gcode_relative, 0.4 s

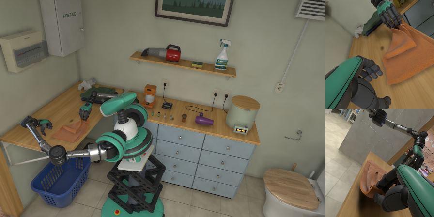R 505 -137 925, -1 35 -94, -4 94 35, 1, tips 15 40 123, 20 57 126, 3 56 125, -12 50 122, -28 52 110. L 633 145 955, 3 -18 -98, -11 98 -18, 50, tips 15 -14 124, 21 -79 125, 4 -80 125, -13 -80 122, -28 -82 109. Base. Camera -453 1136 2011, 20 -83 -52, -95 -30 10

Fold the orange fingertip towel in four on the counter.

T1 G91 G1 X1.4 Y-12.9 Z-21.3 A1.2 B0.0 C0.0 S0.0
T2 G91 G1 X0.0 Y0.0 Z0.0 A0.0 B0.0 C0.0 S50.3
